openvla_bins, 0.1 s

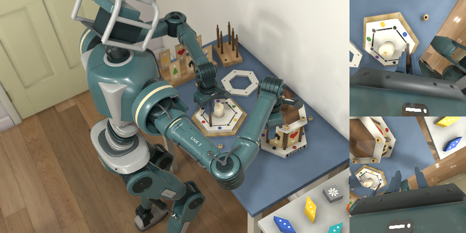R 320 49 1481, 12 66 74, 14 73 -67, 36. L 139 -24 1743, 11 66 74, -77 53 -35, 10. Base. Camera 1413, -12 -66 -74

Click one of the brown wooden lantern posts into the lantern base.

128 128 128 128 128 128 84 128 129 129 128 128 128 0 128 128 128
